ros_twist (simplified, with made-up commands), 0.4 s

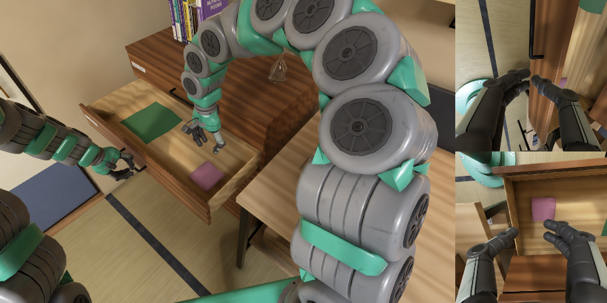R 550 -55 903, 0 0 -100, 79 61 0, 41, tips 0 -30 145, 12 28 146, -12 28 147. L 600 224 779, 28 -36 -89, 55 -70 46, 0, tips 0 9 146, 12 -9 147, -12 -9 147. Camera 26 -15 1488, 64 -12 -76, -19 -98 0

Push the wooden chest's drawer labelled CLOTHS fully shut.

right_twist: {linear: {x: 0.000, y: 0.000, z: 0.000}, angular: {x: 0.00, y: 0.00, z: 0.00}}
right_gripper: {position: 0.041}
right_thumb: {thumb_x: 0.000, thumb_y: 0.000, thumb_z: 0.000}
right_index: {index_x: 0.000, index_y: 0.000, index_z: 0.000}
right_middle: {middle_x: 0.000, middle_y: 0.000, middle_z: 0.000}
left_twist: {linear: {x: 0.001, y: -0.026, z: -0.075}, angular: {x: -0.56, y: -0.42, z: -0.01}}
left_gripper: {position: 0.000}
left_thumb: {thumb_x: 0.000, thumb_y: -0.041, thumb_z: -0.023}
left_index: {index_x: 0.000, index_y: 0.032, index_z: -0.015}
left_middle: {middle_x: 0.000, middle_y: 0.033, middle_z: -0.015}
